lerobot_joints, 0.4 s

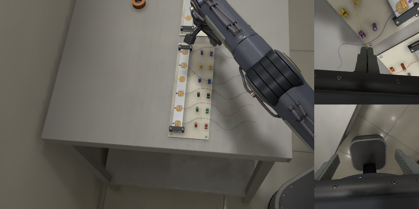R joints -41 31 -9 80 -12 80 36, 445 -12 1065, 0 0 -100, 0 -100 0, 110. L joints 6 57 7 49 -19 73 -75, 653 230 895, 3 -14 -99, 98 21 0, 1. Torso joints 483. Camera 98 609 1898, 41 -11 -90, -48 -87 -12
{"right_j1.pos": -40.9, "right_j2.pos": 31.5, "right_j3.pos": -9.3, "right_j4.pos": 80.2, "right_j5.pos": -12.2, "right_j6.pos": 79.9, "right_j7.pos": 35.8, "right_grip.pos": 100, "left_j1.pos": 5.6, "left_j2.pos": 57.0, "left_j3.pos": 7.2, "left_j4.pos": 48.9, "left_j5.pos": -18.7, "left_j6.pos": 72.6, "left_j7.pos": -74.9, "left_grip.pos": 1, "t1.pos": 482.7}

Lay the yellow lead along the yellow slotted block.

{"right_j1.pos": -40.9, "right_j2.pos": 31.5, "right_j3.pos": -9.3, "right_j4.pos": 80.1, "right_j5.pos": -12.2, "right_j6.pos": 79.9, "right_j7.pos": 35.8, "right_grip.pos": 100, "left_j1.pos": 6.8, "left_j2.pos": 56.8, "left_j3.pos": 6.7, "left_j4.pos": 48.4, "left_j5.pos": -15.9, "left_j6.pos": 69.9, "left_j7.pos": -67.2, "left_grip.pos": 4, "t1.pos": 482.7}
